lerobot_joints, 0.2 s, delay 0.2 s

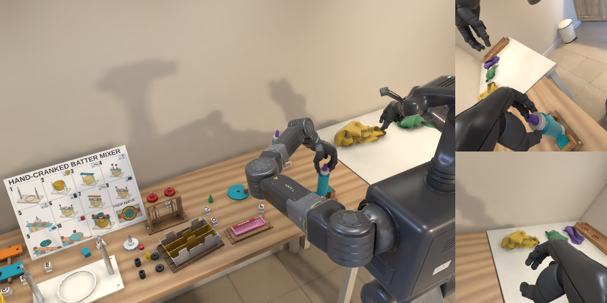R joints 43 57 -21 123 38 -104 82, 469 -354 288, 28 17 -95, 69 -72 7, 30, tips 15 24 124, 23 69 125, 6 69 126, -10 40 66, -21 39 60. L joints 80 8 -84 68 104 -62 -45, 479 -101 164, 0 0 -100, 14 99 0, 22, tips 15 -26 124, 24 -67 125, 6 -60 124, -10 -43 56, -22 -42 51. Torso joints 376. Base. Camera -386 677 1059, 74 -33 -58, -43 -90 -4
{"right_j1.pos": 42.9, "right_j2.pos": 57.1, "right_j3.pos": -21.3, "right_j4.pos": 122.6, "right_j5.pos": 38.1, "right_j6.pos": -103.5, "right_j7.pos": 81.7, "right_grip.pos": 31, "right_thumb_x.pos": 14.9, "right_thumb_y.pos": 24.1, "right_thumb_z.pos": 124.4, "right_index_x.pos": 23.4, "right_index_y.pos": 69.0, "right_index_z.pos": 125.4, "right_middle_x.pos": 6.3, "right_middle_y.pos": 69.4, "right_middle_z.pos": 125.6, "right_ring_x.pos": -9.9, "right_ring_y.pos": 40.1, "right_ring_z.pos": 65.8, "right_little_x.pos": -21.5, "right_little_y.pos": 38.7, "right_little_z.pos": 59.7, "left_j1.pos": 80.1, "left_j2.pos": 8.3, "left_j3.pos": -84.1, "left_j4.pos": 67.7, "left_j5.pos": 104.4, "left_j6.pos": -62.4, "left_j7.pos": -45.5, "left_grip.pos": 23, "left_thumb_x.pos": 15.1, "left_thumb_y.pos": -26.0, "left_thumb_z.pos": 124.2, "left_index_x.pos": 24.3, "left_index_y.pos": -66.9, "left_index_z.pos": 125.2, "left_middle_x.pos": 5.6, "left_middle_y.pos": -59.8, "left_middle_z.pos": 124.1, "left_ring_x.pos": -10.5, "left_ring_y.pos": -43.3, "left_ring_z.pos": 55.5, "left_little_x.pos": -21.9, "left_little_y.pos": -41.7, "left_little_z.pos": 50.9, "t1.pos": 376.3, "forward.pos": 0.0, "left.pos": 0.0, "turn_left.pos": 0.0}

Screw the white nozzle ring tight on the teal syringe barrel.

{"right_j1.pos": 42.8, "right_j2.pos": 57.0, "right_j3.pos": -21.4, "right_j4.pos": 122.7, "right_j5.pos": 38.0, "right_j6.pos": -103.6, "right_j7.pos": 81.8, "right_grip.pos": 32, "right_thumb_x.pos": 14.9, "right_thumb_y.pos": 24.2, "right_thumb_z.pos": 124.4, "right_index_x.pos": 23.4, "right_index_y.pos": 68.9, "right_index_z.pos": 125.4, "right_middle_x.pos": 6.2, "right_middle_y.pos": 69.4, "right_middle_z.pos": 125.7, "right_ring_x.pos": -9.9, "right_ring_y.pos": 40.2, "right_ring_z.pos": 65.8, "right_little_x.pos": -21.2, "right_little_y.pos": 38.6, "right_little_z.pos": 59.7, "left_j1.pos": 80.7, "left_j2.pos": -3.0, "left_j3.pos": -82.2, "left_j4.pos": 44.9, "left_j5.pos": 114.2, "left_j6.pos": -82.9, "left_j7.pos": -82.1, "left_grip.pos": 25, "left_thumb_x.pos": 15.1, "left_thumb_y.pos": -25.0, "left_thumb_z.pos": 124.2, "left_index_x.pos": 24.0, "left_index_y.pos": -68.0, "left_index_z.pos": 125.2, "left_middle_x.pos": 5.1, "left_middle_y.pos": -61.2, "left_middle_z.pos": 124.5, "left_ring_x.pos": -10.7, "left_ring_y.pos": -43.7, "left_ring_z.pos": 55.2, "left_little_x.pos": -21.3, "left_little_y.pos": -41.5, "left_little_z.pos": 51.3, "t1.pos": 377.2, "forward.pos": -0.1, "left.pos": 0.0, "turn_left.pos": 0.0}
